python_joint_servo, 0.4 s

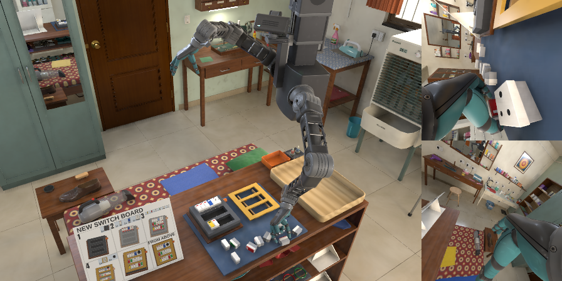R joints 123 8 -90 68 -93 88 -120, 586 39 688, 0 0 -100, 100 0 0, 96, tips 15 -12 123, 21 106 124, 4 106 125, -13 107 122. L joints 25 75 -108 108 163 84 -78, 169 542 25, -20 68 -70, -96 -28 0, 39, tips 15 -10 124, 15 -84 126, 6 -44 74, -10 -41 66. Torso joints 540. Base. Camera 648 1582 1380, -10 -81 -58, -99 12 0
right.servo_j([2.149, 0.145, -1.566, 1.189, -1.630, 1.541, -2.097])
right.gripper.move(0.096)
right.move_thumb(0.015, -0.012, 0.123)
right.move_index(0.021, 0.106, 0.124)
right.move_middle(0.004, 0.106, 0.125)
right.move_ring(-0.013, 0.107, 0.122)
left.servo_j([0.434, 1.302, -1.893, 1.886, 2.848, 1.458, -1.365])
left.gripper.move(0.039)
left.move_thumb(0.015, -0.010, 0.124)
left.move_index(0.015, -0.084, 0.126)
left.move_middle(0.006, -0.044, 0.074)
left.move_ring(-0.010, -0.041, 0.066)
torso.move(0.540)
base.move(0.000, 0.000, 0.000)

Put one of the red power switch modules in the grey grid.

left.servo_j([0.432, 1.299, -1.892, 1.883, 2.849, 1.456, -1.365])
left.gripper.move(0.024)
left.move_thumb(0.015, -0.021, 0.124)
left.move_index(0.015, -0.073, 0.126)
left.move_middle(0.007, -0.043, 0.074)
left.move_ring(-0.010, -0.041, 0.065)
